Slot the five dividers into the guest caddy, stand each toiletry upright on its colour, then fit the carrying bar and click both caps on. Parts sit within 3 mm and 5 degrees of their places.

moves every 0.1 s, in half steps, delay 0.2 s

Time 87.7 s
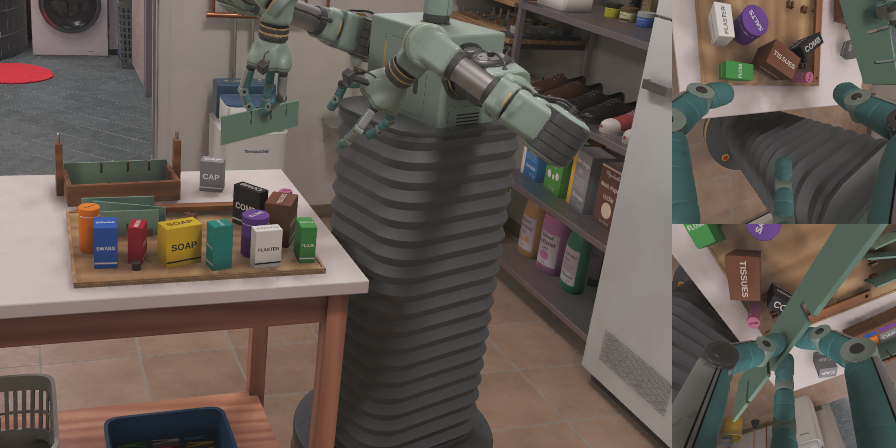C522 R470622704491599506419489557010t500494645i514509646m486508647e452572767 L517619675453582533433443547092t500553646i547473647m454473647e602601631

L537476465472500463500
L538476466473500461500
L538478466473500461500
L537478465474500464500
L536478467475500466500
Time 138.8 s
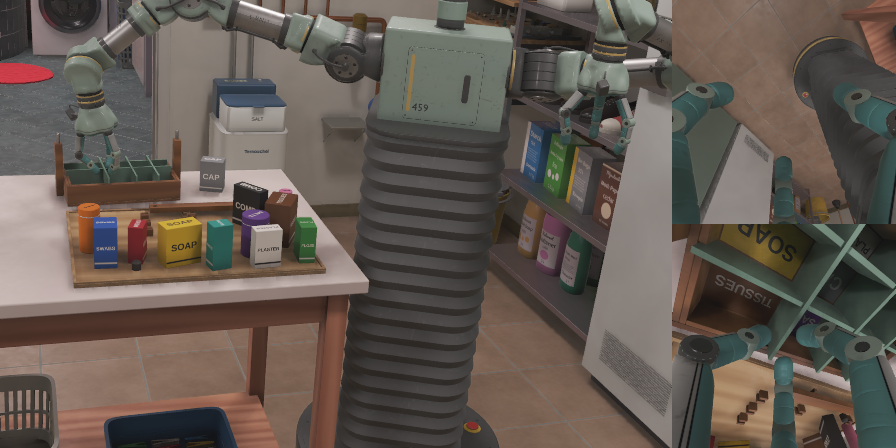C522 R380673746516598507591482536035t500473646i522513646m478513646e427572756 L628611659500600500402500478092t500553646i547473647m454473647e689578684

R610454526497520514500e559378508
R623454533497522514500e567382510
R626454539495522513500e572392513
R623454545495522513500e574402523
R618454555494522511500e575414530
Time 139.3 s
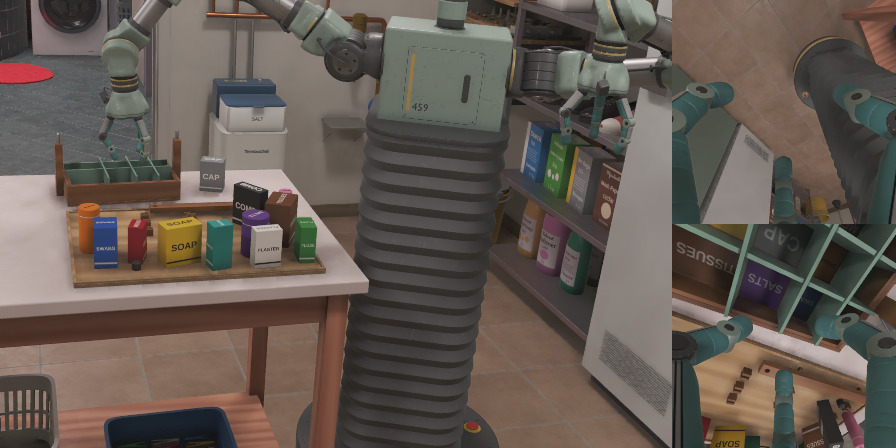C522 R400663750507600504597492525060t500462646i533519647m467519647e440547759 L629611659500600500402500478092t500553646i547473647m454473647e689578684

R612452566496522507500e574424536
R594460565498520504500e564442538
R566472555499514502500e545464530
R539484541500510500500e527480521
R526488532501506498500
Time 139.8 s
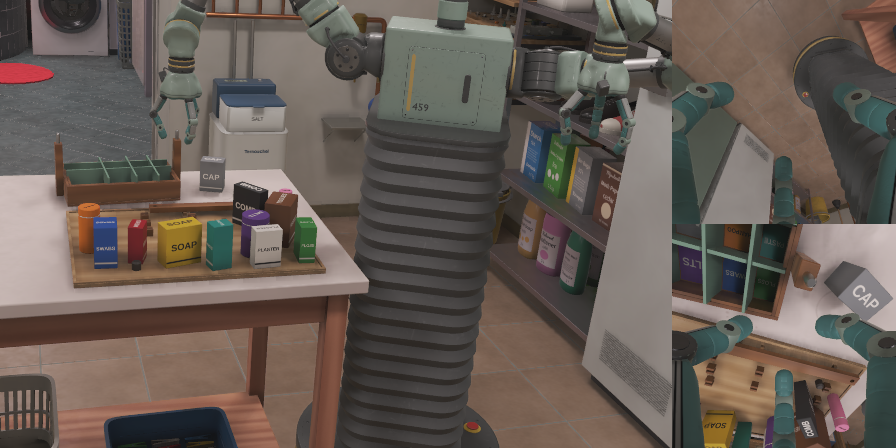C522 R423654763500600500600500509060t500462646i533519647m467519647e455531767 L629611659500600500402500478092t500553646i547473647m454473647e689578684

R524490531501506498500
R527490530501506498500e514488496
R527494535500506500500e506490471
R535512545500510500500e493502483
R540536553500510500500
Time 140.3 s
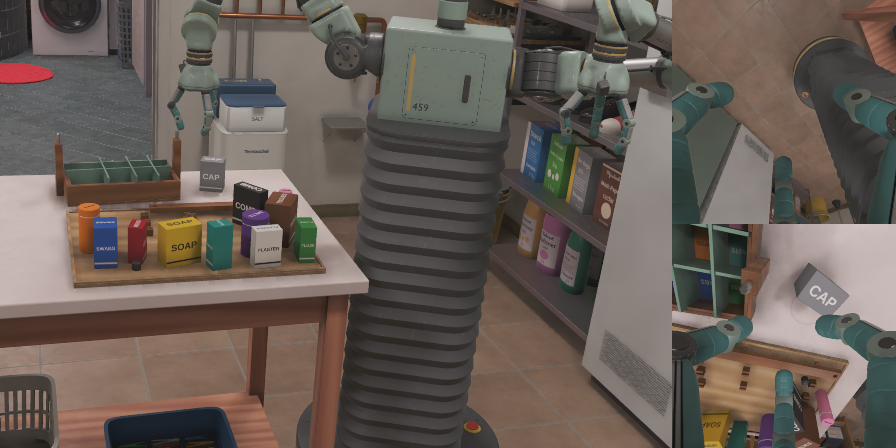C522 R430652770500600500600500503060t500462646i533519647m467519647e458528768 L628611659500600500402500478092t500553646i547473647m454473647e689578684

R535560545500510500500
R523574530
R510574515
R504564505
R500540500
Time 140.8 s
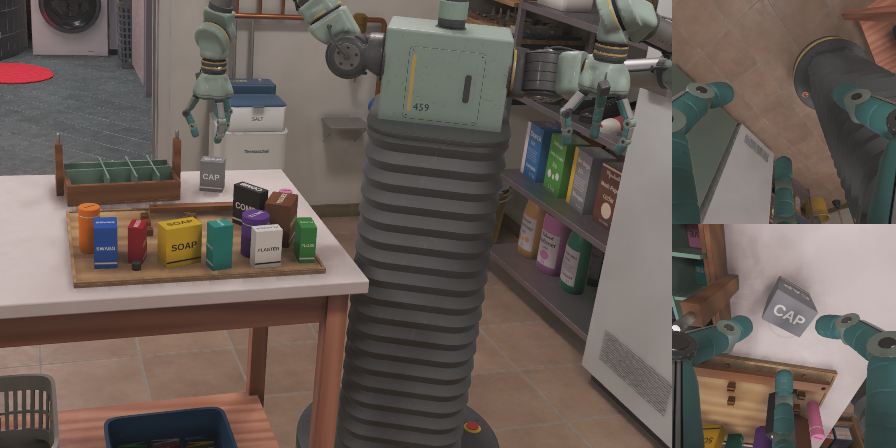C522 R436662778500600499600500497060t500462646i533519647m467519647e451536775 L629611659500600500402500478092t500553646i547473647m454473647e689578684

hold
hold
hold
hold
hold
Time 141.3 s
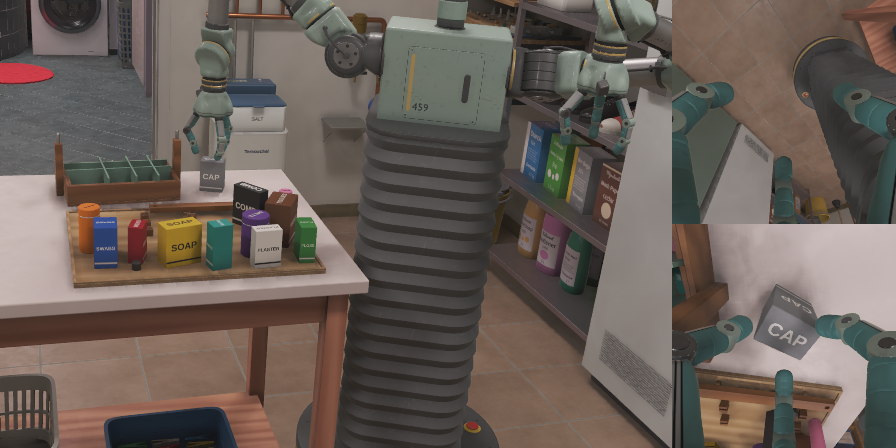C522 R436669778500600500600500497060t500462646i533519647m467519647e447541776 L628611659500600500402500478092t500553646i547473647m454473647e689578684

R501498503
hold
R498500504
hold
hold
hold
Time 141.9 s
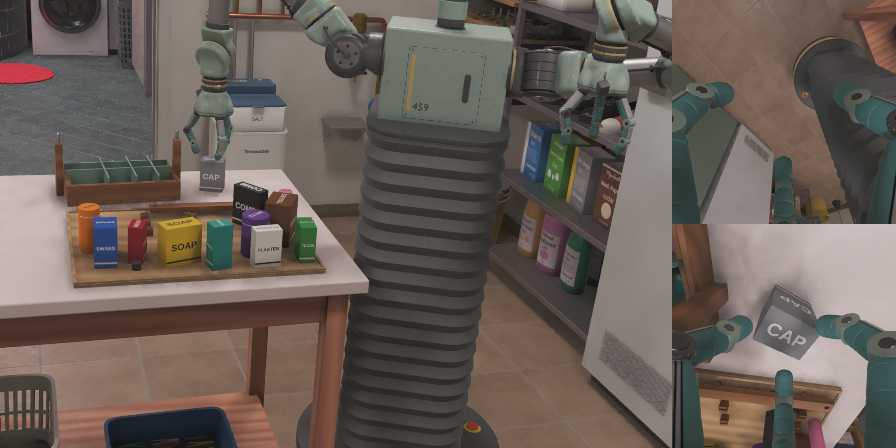C522 R436669778500600500600500497060t500462646i533519647m467519647e447541776 L628611659500600500402500478092t500553646i547473647m454473647e689578684

R504510502
R504524500
R504534500
R502534501
R501522503
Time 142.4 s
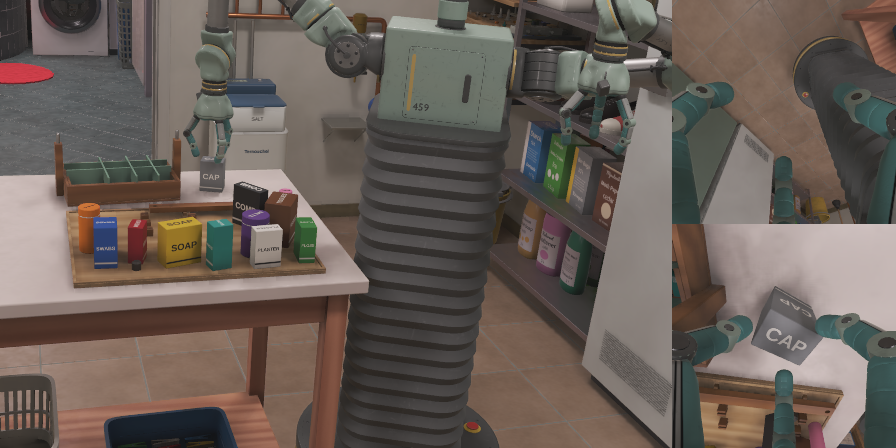C522 R437673778500600500600500497060t500462646i533519647m467519647e444544777 L629611659500600500402500478092t500553646i547473647m454473647e689578684

hold
hold
hold
hold
hold
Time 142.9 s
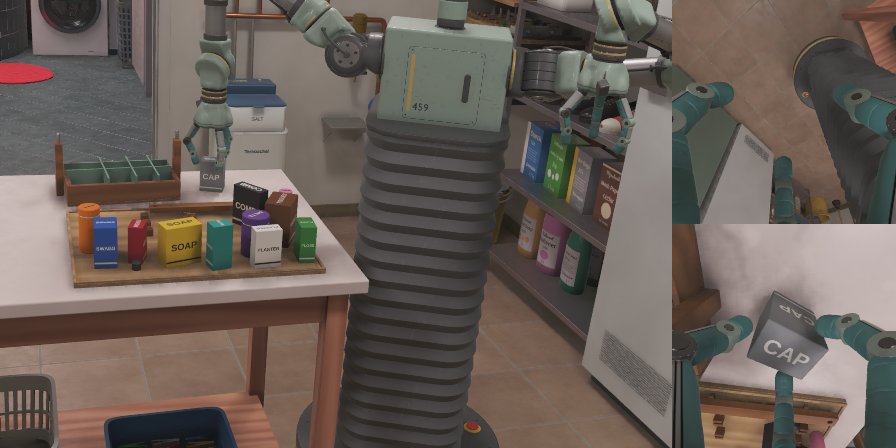C522 R436676778500600500600500497060t500462646i533519647m467519647e442547778 L629611659500600500402500478092t500553646i547473647m454473647e689578684

Rt500507500i496498501m504498501
hold
Rt500506500i496498501m504498501
Ri495497500m505497500
Rt500503500i495497499m505497499
Rt500503500i494497499m506496499
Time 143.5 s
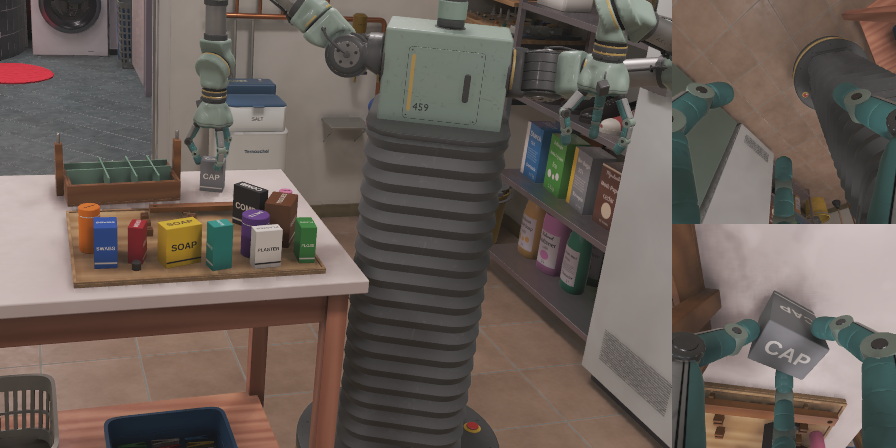C522 R436676778500600500600500497049t500469646i529516648m472517648e442547778 L628611659500600500402500478092t500553646i547473647m454473647e689578684

Rt500504500i494497499
Rt500504500
Rm506497499
Rt500504499
Rt500504498
Rt500504497
hold
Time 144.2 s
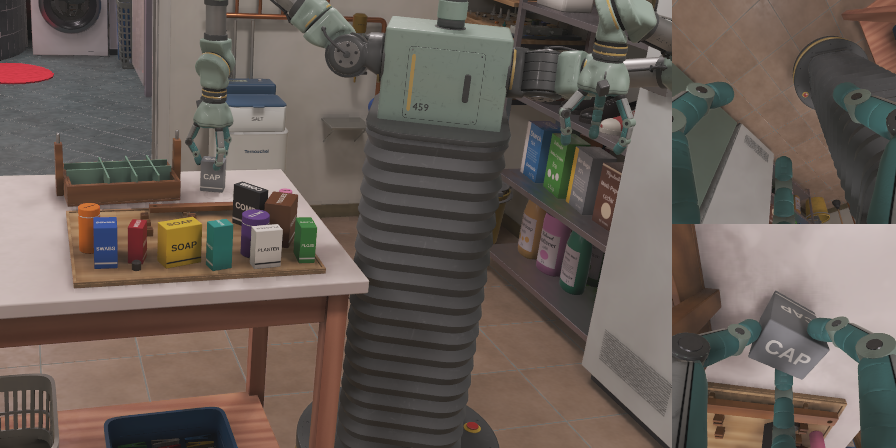C522 R436676778500600500600500497046t500470647i527516648m473515648e443547778 L628611659500600500402500478092t500553646i547473647m454473647e689578684

R501494503
R499476502
R495450504
R488422510500498500500
R475406518500494500500
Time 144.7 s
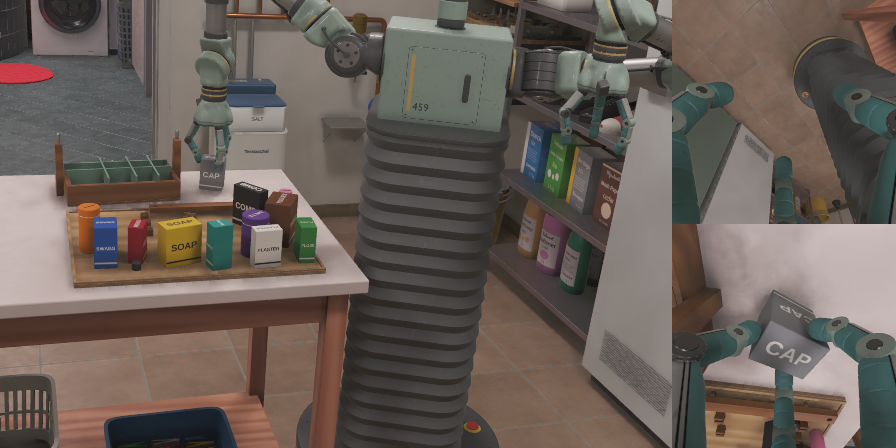C522 R436673779500600500600500497046t500470646i527516648m473516648e445544777 L628611659500600500402500478092t500553646i547473647m454473647e689578684

R448412534500490500500
R424428546500486500500
R402454557500484500500
R391472558500482500500
R381486546500480500500
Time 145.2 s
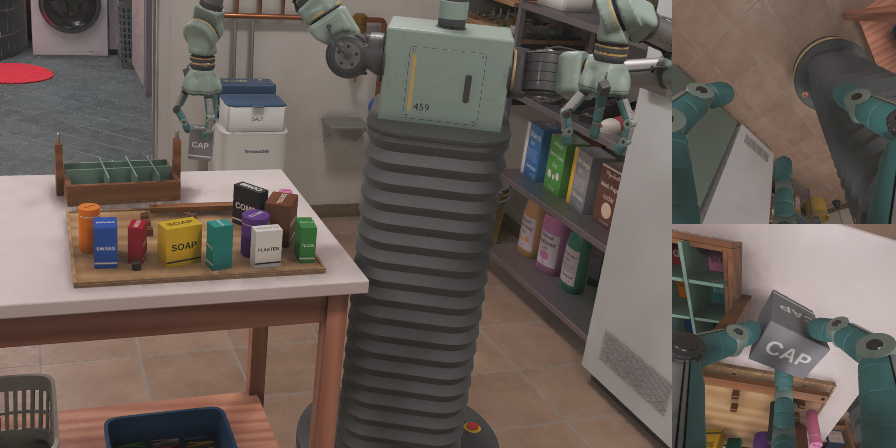C522 R424656785500600500600500505045t500470646i527516648m473516648e453534776 L629611659500600500402500478092t500553646i547473647m454473647e689578684

R377490523500476500500
R381490485500476500500
R391488449499476502500
R408488418499478502500
R423488401499478502500
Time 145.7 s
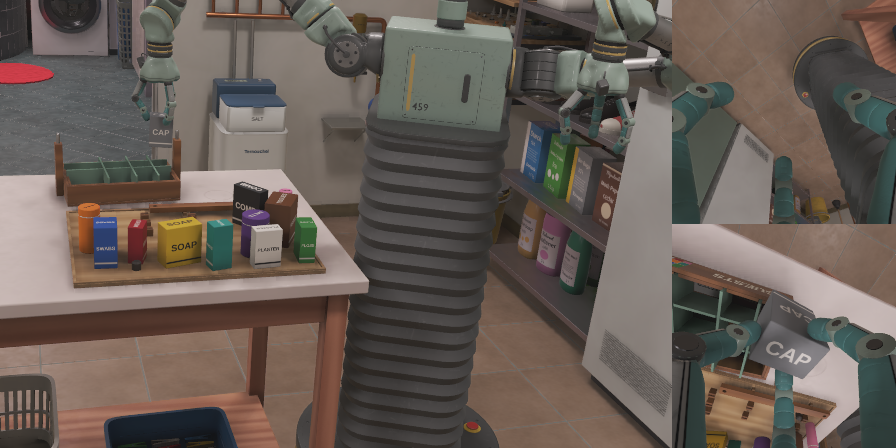C522 R397654787501600500598499522045t500470646i527516648m473516648e445544777 L628611659500600500402500478092t500553646i547473647m454473647e689578684

R434488393500480500500
R443492398499482502500
R459508424499488502500
R476522456499492502500
R492522485
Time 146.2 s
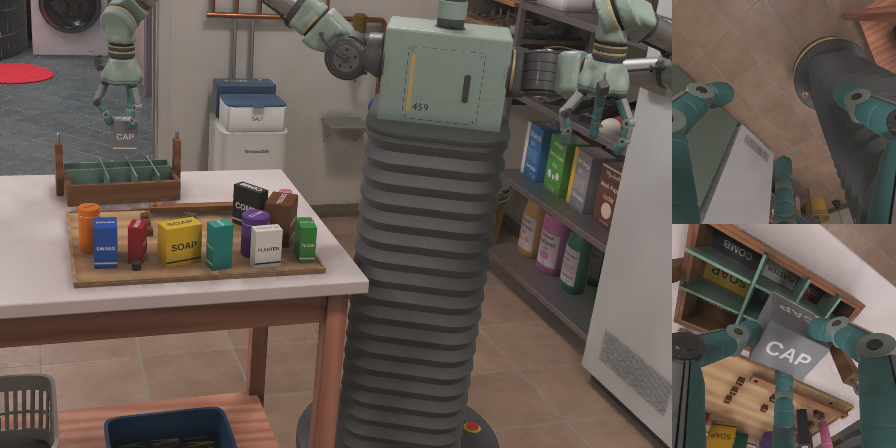C522 R382652765500600500593500536045t500470646i527516648m473516648e438550765 L628611659500600500402500478092t500553646i547473647m454473647e689578684

hold
R502500501
hold
hold
hold
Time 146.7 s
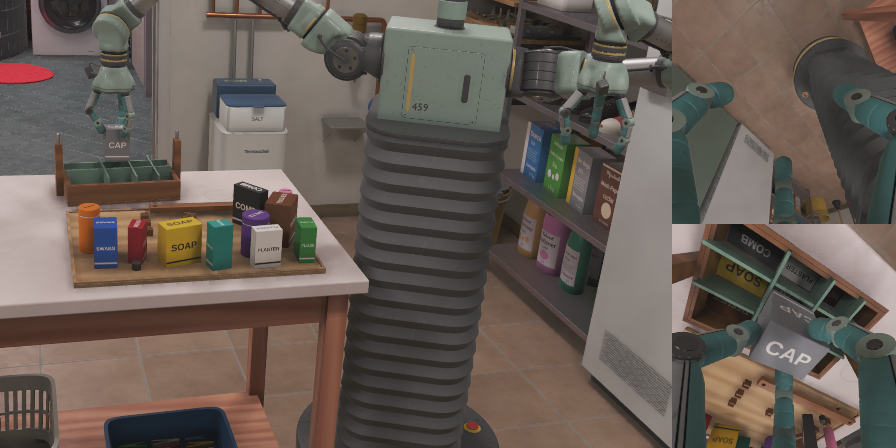C522 R381656763500600500593500537045t500470646i527516648m473516648e436553764 L628611659500600500402500478092t500553646i547473647m454473647e689578684

hold
R504496502
hold
hold
hold
R502500501502500496500
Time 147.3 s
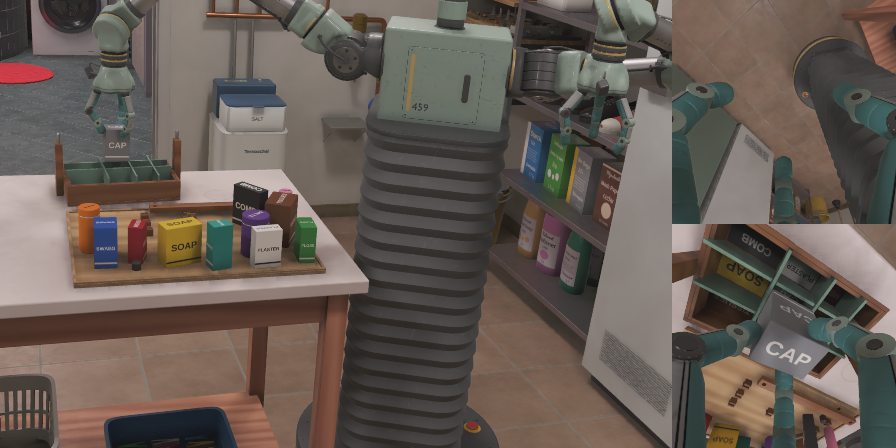C522 R381656763500600500593500537045t500470646i527516648m473516648e436553764 L628611659500600500402500478092t500553646i547473647m454473647e689578684

R499506502501500494500
R499518502502502492500
R499526502
R502534501
R502538501
R504548502
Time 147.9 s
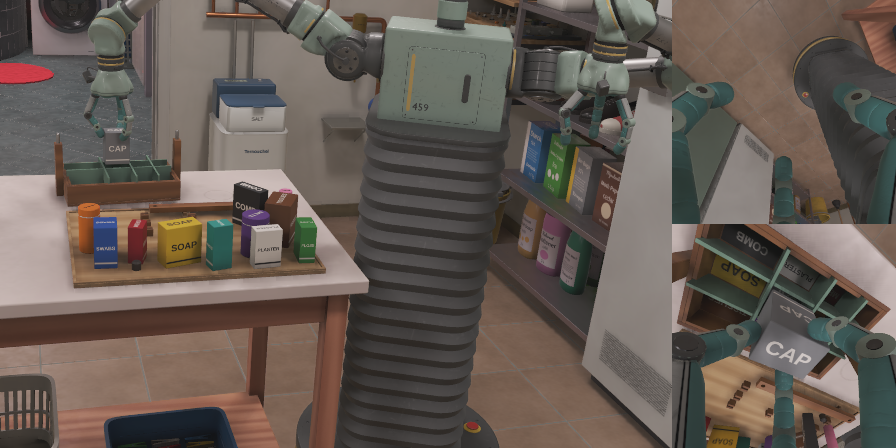C522 R380660763504600501593496537045t500470646i527516648m473516648e433558763 L628611659500600500402500478092t500553646i547473647m454473647e689578684

R504556502500500500500
R504558502
R501550503
R502530501
R502512501
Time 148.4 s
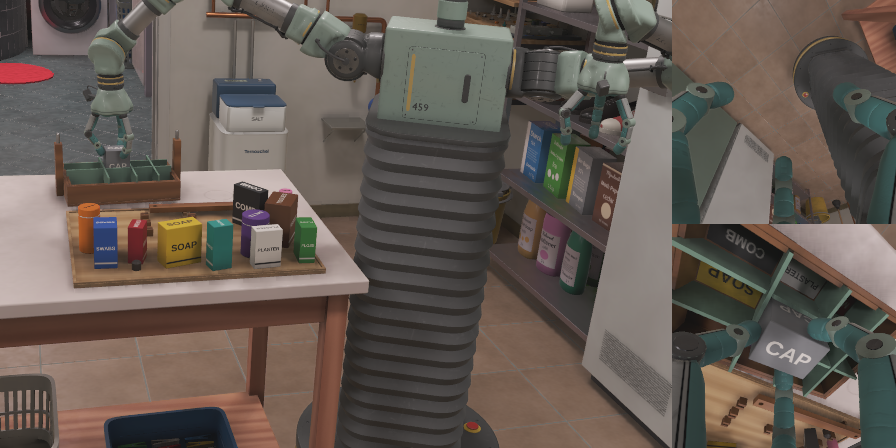C522 R381672763505600501593495537045t500470646i527516648m473516648e429566763 L628611659500600500402500478092t500553646i547473647m454473647e689578684

hold
hold
hold
hold
Re501502507
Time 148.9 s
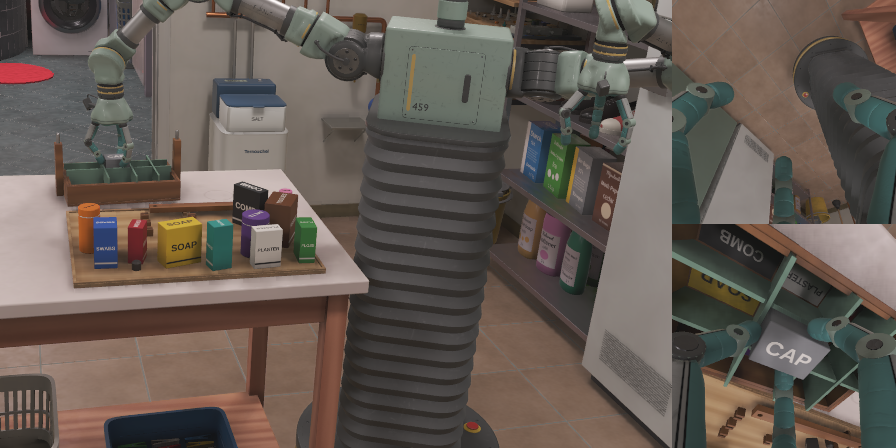C522 R380674763504600501593495537045t500470645i527516648m473516648e429567763 L628611659500600500402500478092t500553646i547473647m454473647e689578684

R504498502e501504523
Re501506537
Re503508542
Re502512544
Re502516544
Re503516542
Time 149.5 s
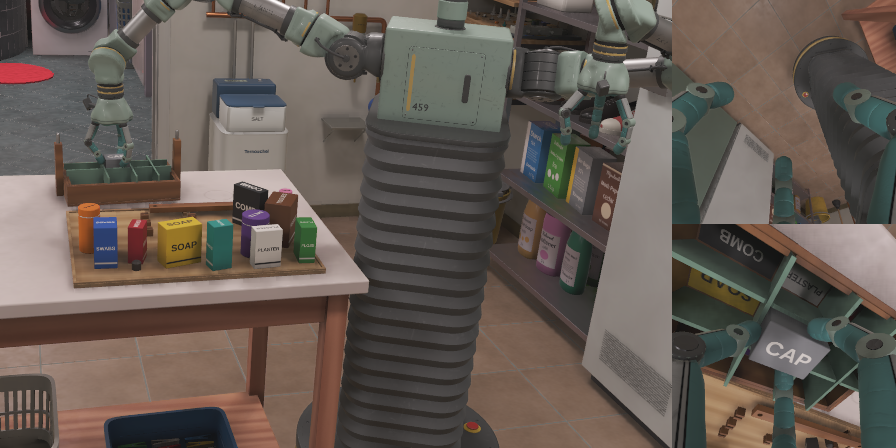C522 R380674763504600501593496537045t500470645i527516648m473516648e429568771 L628611659500600500402500478092t500553646i547473647m454473647e689578684

Re501520541
Re503522542
Re503524542
Re504526540
Re503528538
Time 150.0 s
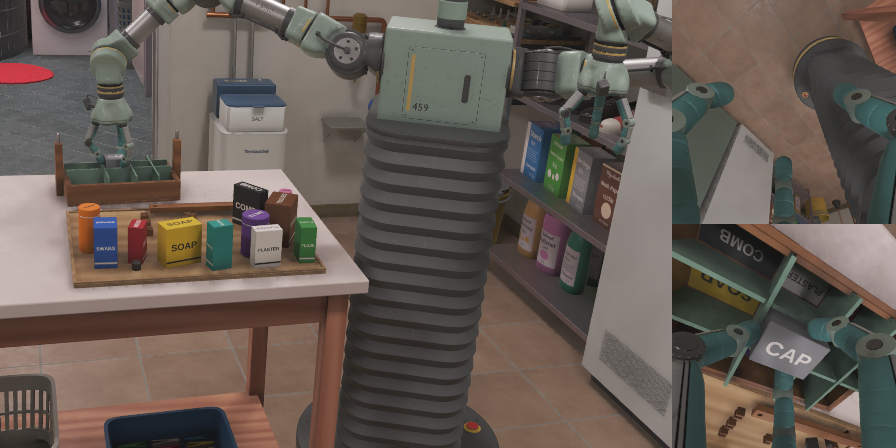C522 R380674763504600501593495537045t500470645i527516648m473516648e430572781 L628611659500600500402500478092t500553646i547473647m454473647e689578684

Re505530539
Re504532536
Re506534537
Re503538533
Re506540535
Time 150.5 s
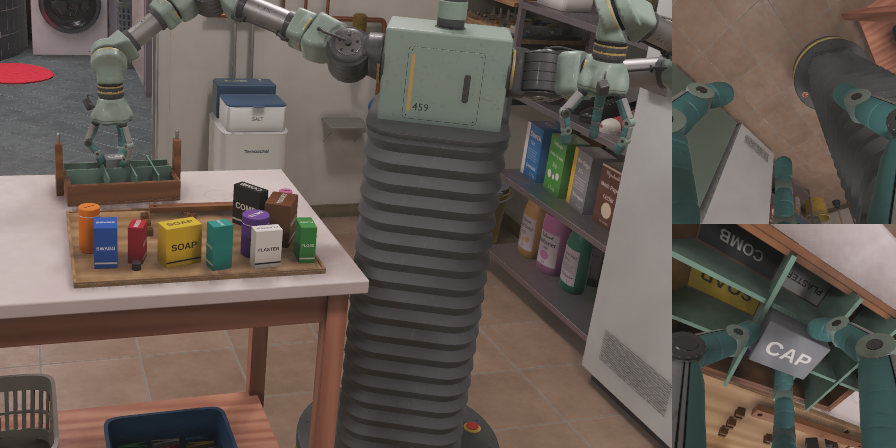C522 R381674763504600501593496537045t500470646i527516648m473516648e431578789 L628611659500600500402500478092t500553646i547473647m454473647e689578684

Re505540530
Re504542527
Re505544525
R503498504e507546526
Re505546521
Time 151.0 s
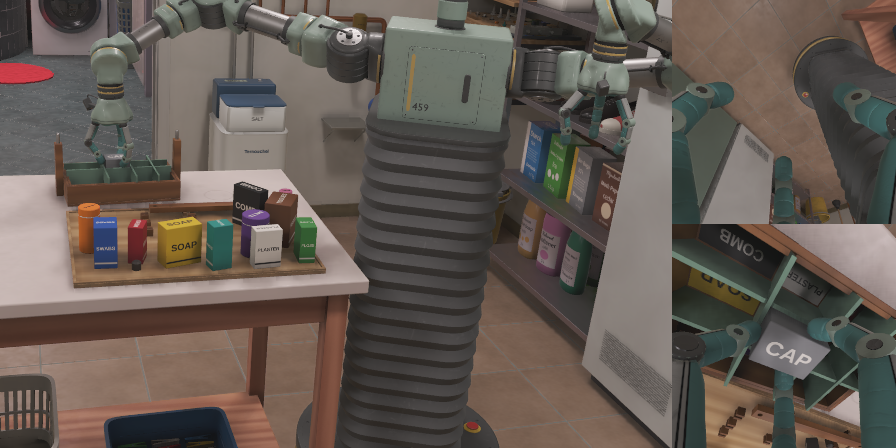C522 R380674763504600501593496537045t500470646i527516648m473516648e433587796 L628611659500600500402500478092t500553646i547473647m454473647e689578684

Re504546518
Re503550515
Re505552512
Re504554509
Re505556507 Le498500499
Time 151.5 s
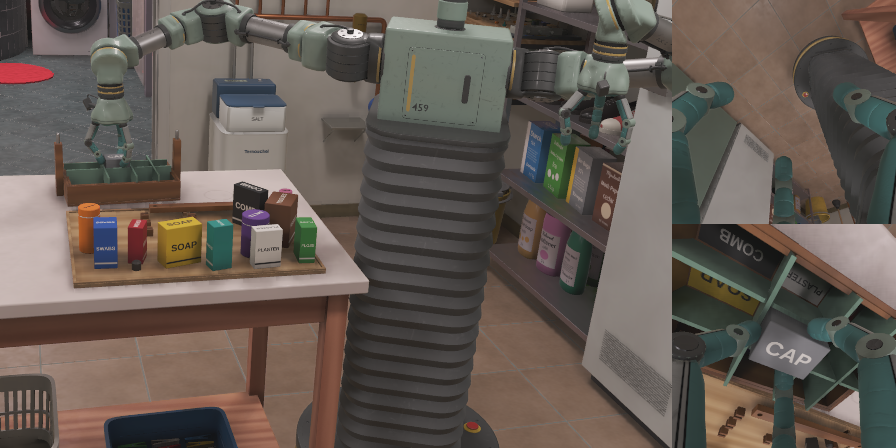C522 R380674763504600501593496537045t500470646i527516648m473516648e434597801 L628611659500600500402500478092t500553646i547473647m454473647e689578684

Re505562507
hold
hold
hold
hold
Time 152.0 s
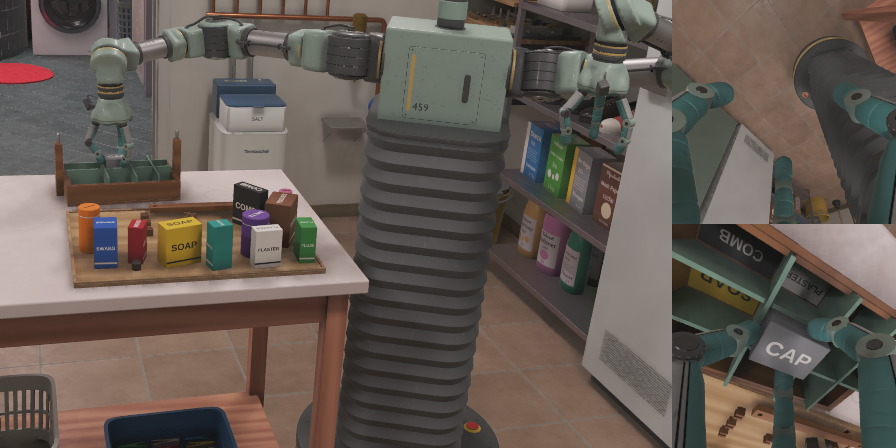C522 R380674763504600501593496537045t500470645i527516648m473516648e435606802 L628611659500600500402500478092t500553646i547473647m454473647e689578684

R504500502t500500501i497498499m504498499
R504502502t500500501i499500500m501500500
R503500504t500499500i501501500m499501500
R502496501t500498499i502502500m498501500
R505474498t500497499i503502500m497502500
R514452491500498500500t500495500i506503500m494504500
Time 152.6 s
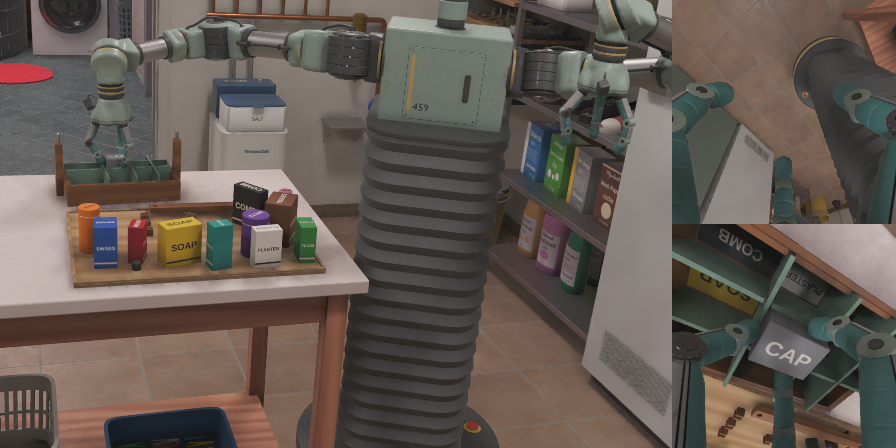C522 R381674763504600501593496537049t500468646i529516648m472516648e435606802 L628611659500600500402500478092t500553646i547473647m454473647e689578684

R539444469500496500500t500491501i507504499m492505499e504480509
R567452445500494500500t500494501e509492514
R588470422499494502500t500496501m497502499
R598482413499492502500i501501499
R601490411498492499500t500499500
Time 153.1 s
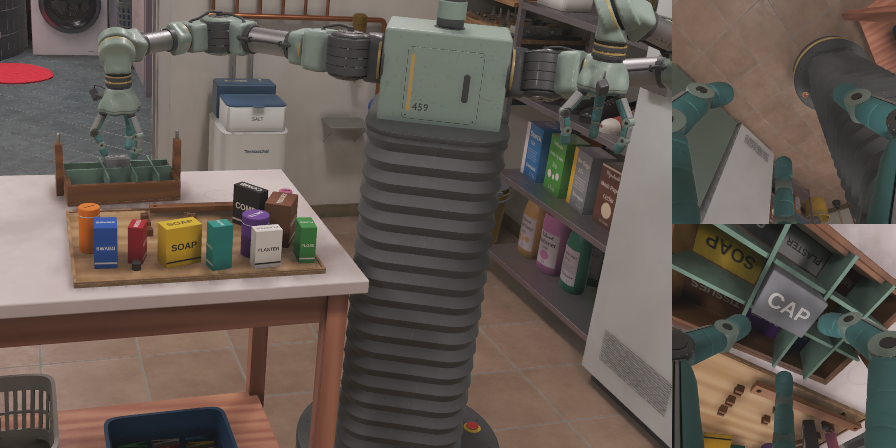C522 R390666754504600501592496539066t500460647i536520647m464521647e436603805 L628611659500600500402500478092t500553646i547473647m454473647e689578684

R601492411498492499500i499500500e487512477
R603494412498492499500e483516468
R603494412499492502500m500499500e478516459
R603492412500492500500
R601492411498492499500
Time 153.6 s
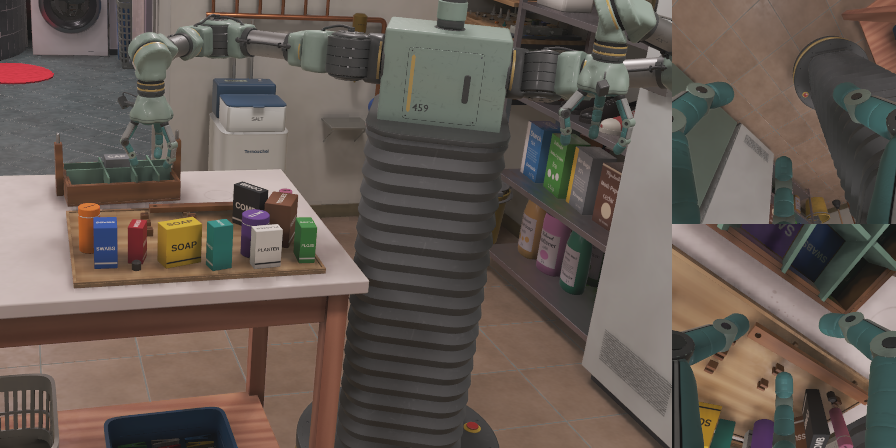C522 R412664734503600501589497545067t500459647i536521647m464521647e434606800 L628611659500600500402500478092t500553646i547473647m454473647e689578684

R601492411498492499500
R600492413497492501500
R601492411499492502500
R602492414500492500500
R603492412500492500500
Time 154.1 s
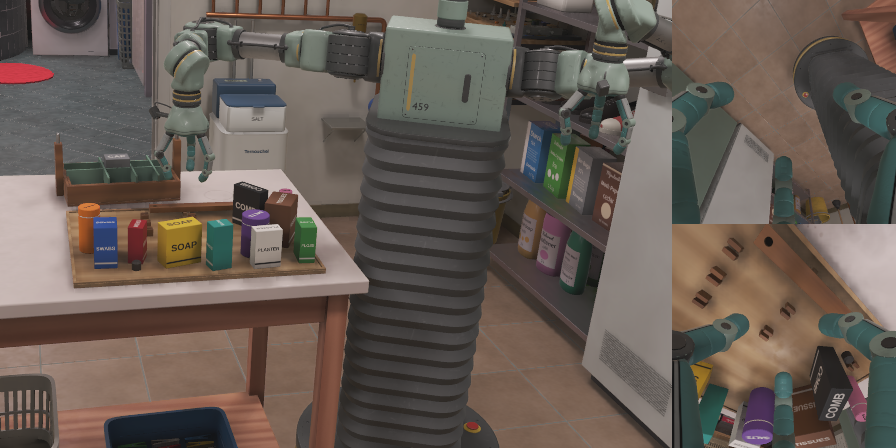C522 R435663714501600501586498550066t500459647i536521647m464520647e427604784 L628611659500600500402500478092t500553646i547473647m454473647e689578684

R601492411498492499500
R601492411497492501500
R602492414497492501500
R600492413499492502500e508468351
R596496417500494500500
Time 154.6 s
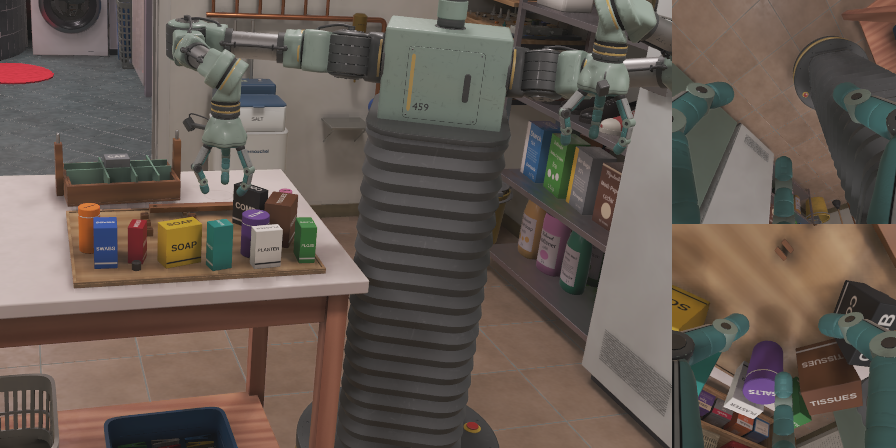C522 R457662694501600500583499556066t500459647i536521647m464520647e422599755 L628611659500600500402500478092t500553646i547473647m454473647e689578684

R574506437500496500500
R547518462
R522518484498498499500
hold
hold
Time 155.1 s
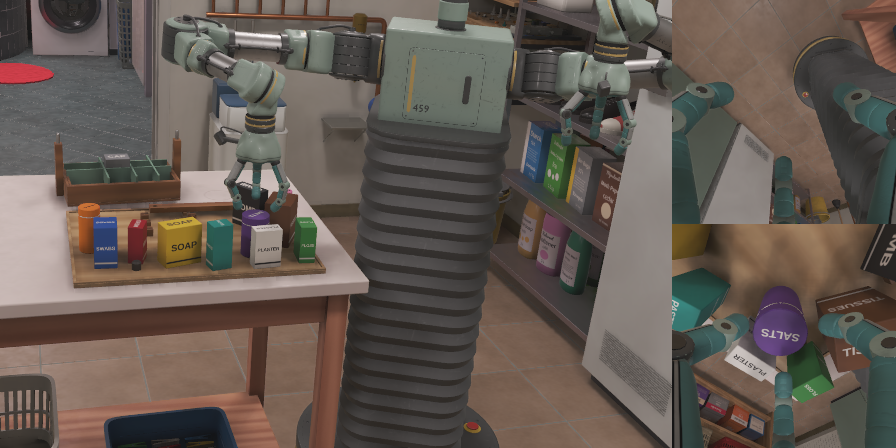C522 R472665681500600501581499558066t500459647i536521647m464520647e426596733 L629611658500600500402500478092t500553646i547473647m454473647e689578684

R501498503
hold
R500500500
R498512499
R496524498
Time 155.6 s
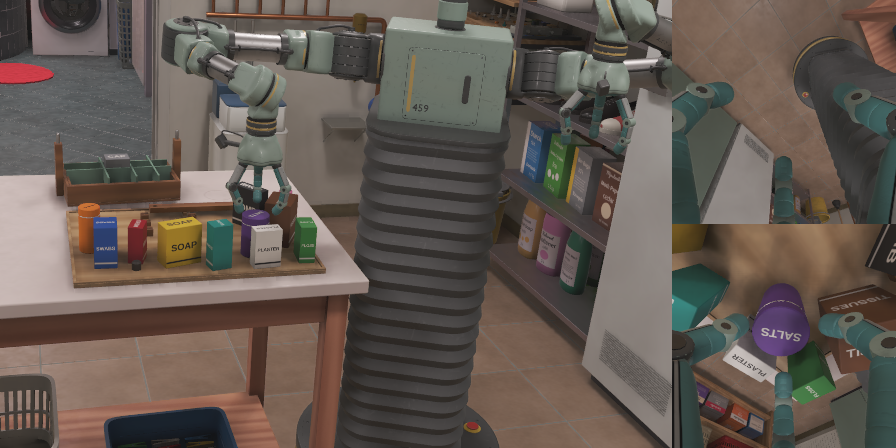C522 R472665680500600500581500559066t500459647i536521647m464520647e426596733 L629611659500600500402500478092t500553646i547473647m454473647e689578684

R497532501
R499532502
R501522503
hold
hold
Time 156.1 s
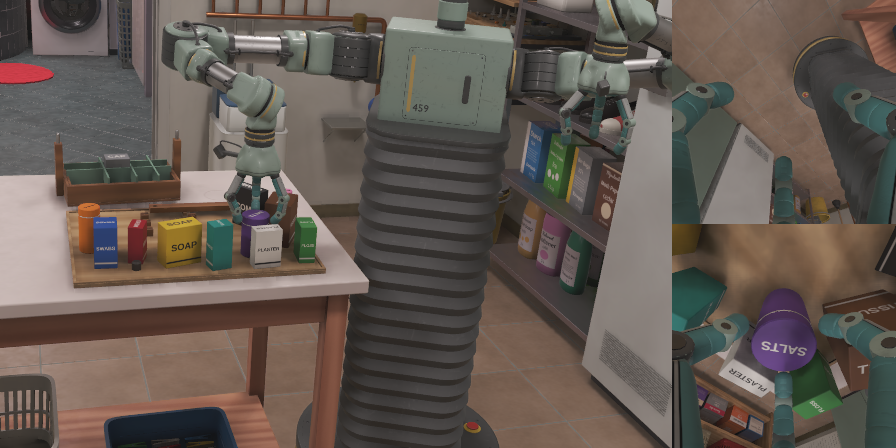C522 R471671680500600500581499559066t500459647i536521647m464520647e426598732 L629611659500600500402500478092t500553646i547473647m454473647e689578684

hold
Rt500504500i496498500m505498500
Rt500505500i496497500
Rt500505500i496497500m505497500
Rt500505500i495497500m505497500
Rt500505500i495498500m505497500
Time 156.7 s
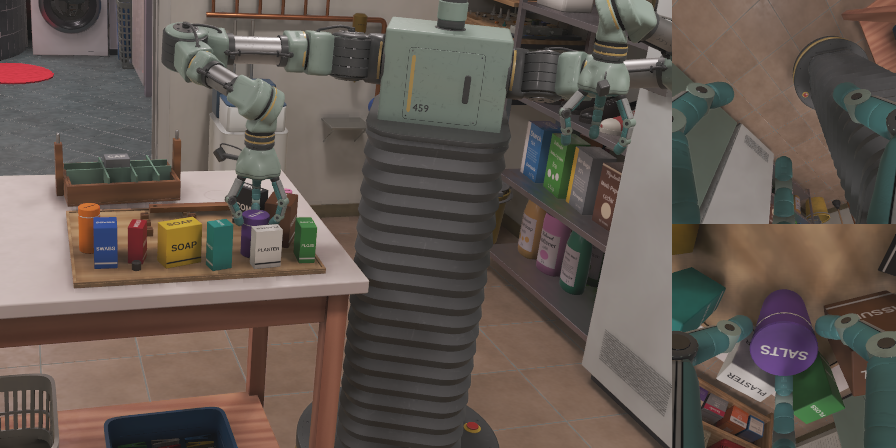C522 R471672680500600500581500559057t500463647i532518647m468518647e426598732 L629611659500600500402500478092t500553646i547473647m454473647e689578684

Rt500502500i499500500m505497500
Rt500502499i497498499m503498499
Rt500506498i493495497m507496497
Rt500509497i488493496m511494495
Rt500510497i487493496m512493496
Ri488493496
hold
Rm512494496
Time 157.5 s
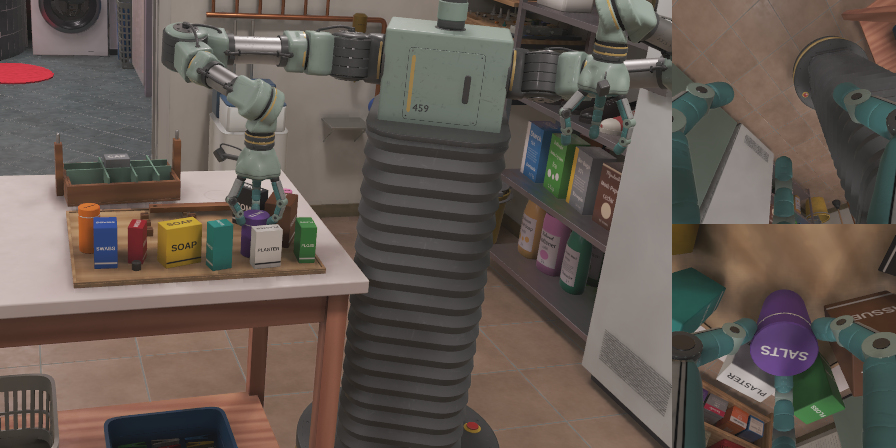C522 R472672680500600500581500559050t500466646i529517646m472516647e426598732 L629611659500600500402500478092t500553646i547473647m454473647e689578684

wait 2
R490480511500502500500
R475464521500506500500
R447456545500512500500
R424458566500516500500
R407464582500520500500
R402466587499520502500
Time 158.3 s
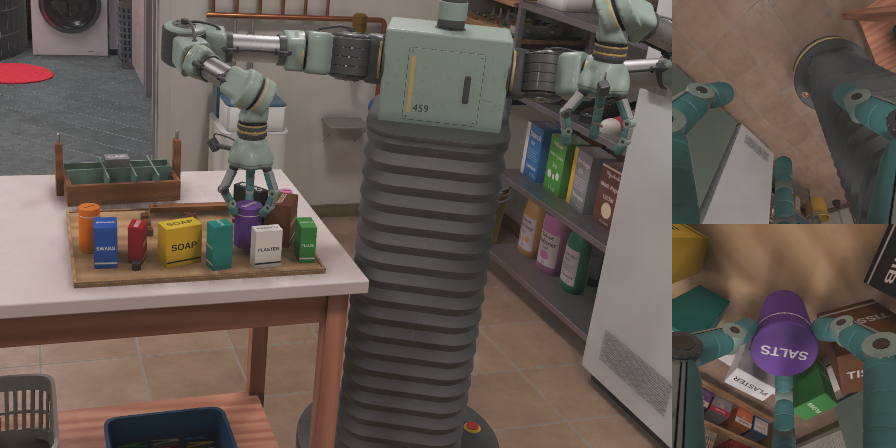C522 R464666686501600501584499554050t500466646i529517646m472516647e423598744 L629611658500600500402500478092t500553646i547473647m454473647e689578684

R401470586499522502500
R402470584500522500500
R402470584500522500500
R403470585502522501500
R403470585502522501500e524518587
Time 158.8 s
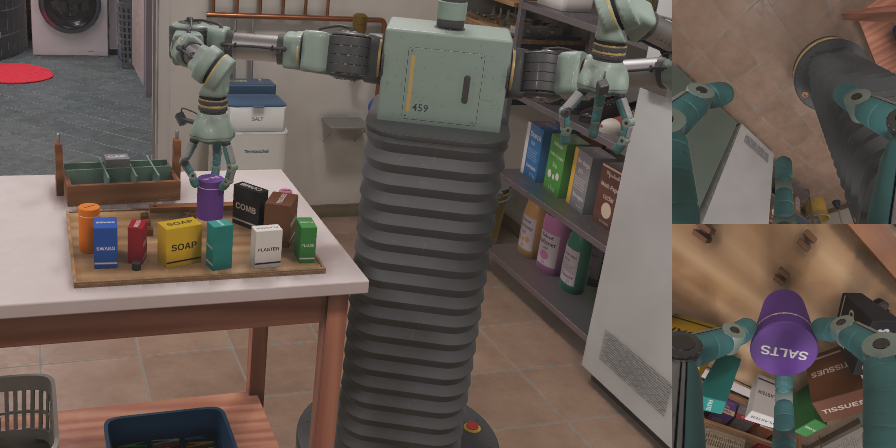C522 R441660705501600499592499539050t500466646i529517646m472516647e424603774 L628611659500600500402500478092t500553646i547473647m454473647e689578684

R403468585502522501500
R402468584499522502500
R402470587501522503500
R402470587501522503500
R403470585502520501500e518486539
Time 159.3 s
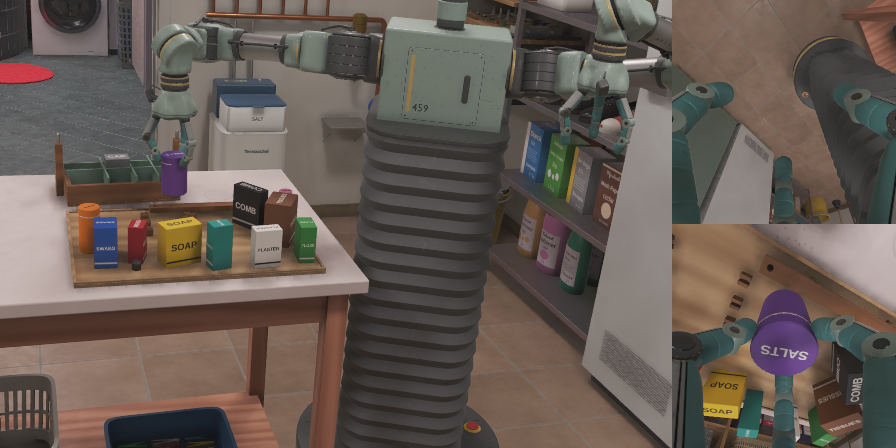C522 R418655723501600500597499523050t500466646i529517646m472516647e430605792 L628611659500600500402500478092t500553646i547473647m454473647e689578684

R402468584502520501500e516488533
R402468584500522500500
R404470583499522502500i489492496
R411474580501520503500
R434492560501514503500
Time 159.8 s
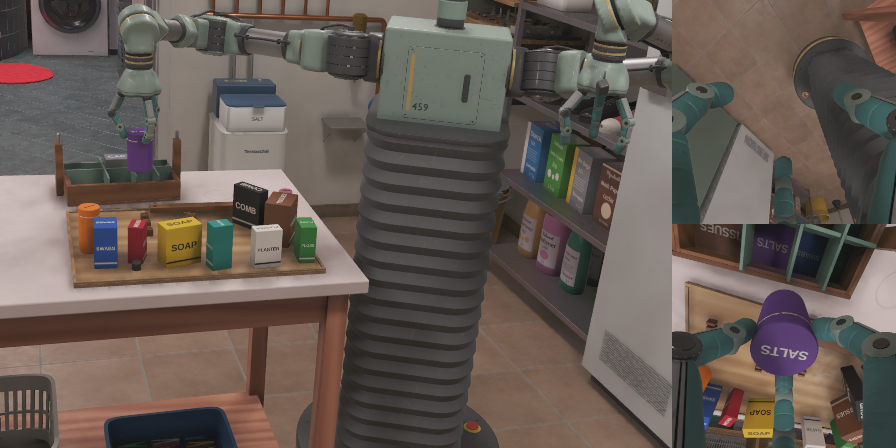C522 R396649742501600500600499507050t500466646i530517646m472516647e434602800 L628611659500600500402500478092t500553646i547473647m454473647e689578684

R461510536502510501500
R485514515
R498506504
hold
hold
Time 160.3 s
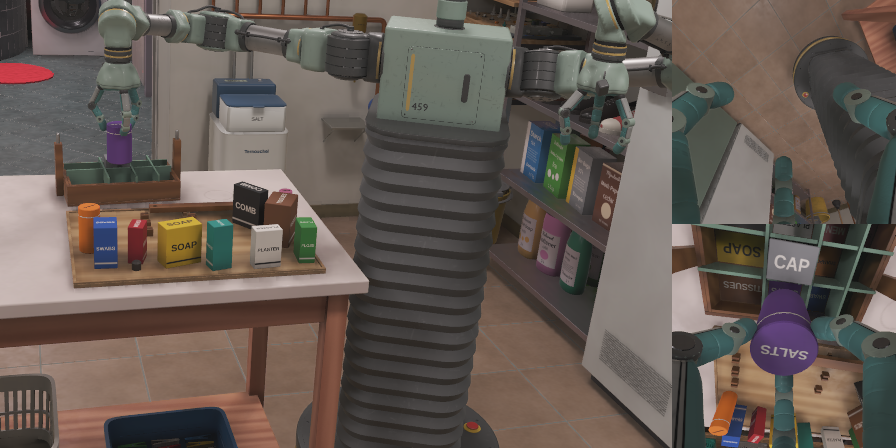C522 R386651750501600500600499499050t500466646i530516646m472516647e434601800 L628611659500600500402500478092t500553646i547473647m454473647e689578684

R504494502
R504496502
R505508503e502512501
R507522504e502524501
R507532504e504526505
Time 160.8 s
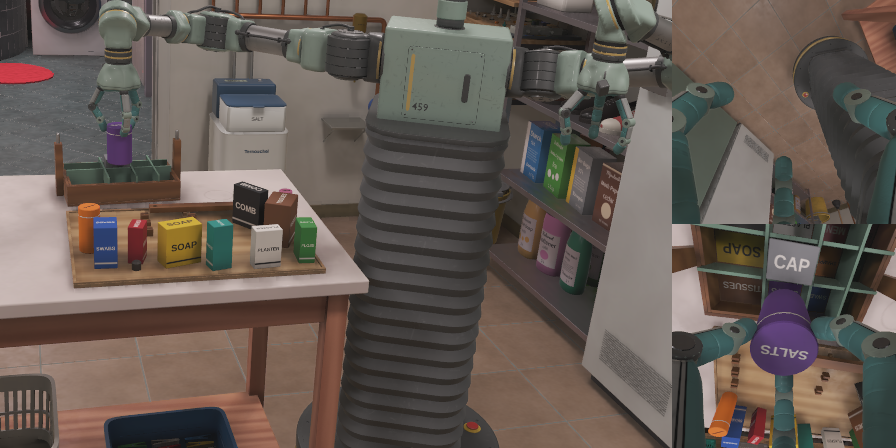C522 R386651750501600500600499499050t500466646i530516646m472516647e434601801 L628611659500600500402500478092t500553646i547473647m454473647e689578684

R504532502
R504534502m510493496
R504536502499500502500
R504546502
R504554502
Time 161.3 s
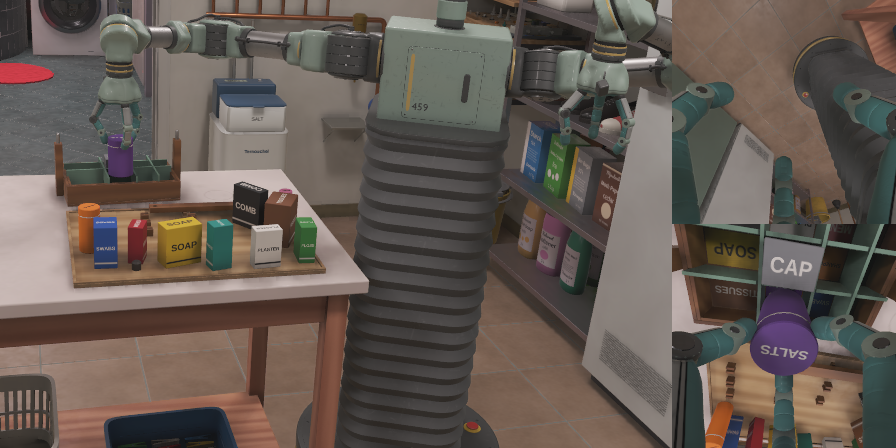C522 R387660750501600500600499499050t500466646i530516646m472516647e435606801 L628611659500600500402500478092t500553646i547473647m454473647e689578684

R504552502
R502544501
R502524501
R502508501
hold
